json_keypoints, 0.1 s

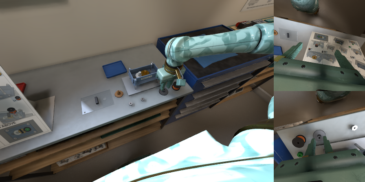R 410 -272 865, 0 0 -100, -2 100 0, 26. L 402 337 1106, 0 -1 -100, 1 100 -1, 110. Base. Head -21 55. Camera 169 -26 1278, 53 -20 -82, -36 -93 0
{"right": {"points": [410.0, -272.2, 985.0, 410.0, -295.1, 865.0, 409.3, -249.1, 865.0]}, "left": {"points": [402.0, 337.7, 1225.7, 402.6, 401.7, 1105.1, 401.5, 271.7, 1106.3]}, "base": [0.0, 0.0, 0.000], "head": [-0.367, 0.963]}

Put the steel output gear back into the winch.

{"right": {"points": [410.3, -272.6, 984.1, 410.7, -295.5, 864.1, 409.7, -249.5, 864.1]}, "left": {"points": [402.0, 337.8, 1225.6, 402.6, 401.8, 1105.1, 401.5, 271.8, 1106.1]}, "base": [0.1, 0.1, 0.000]}
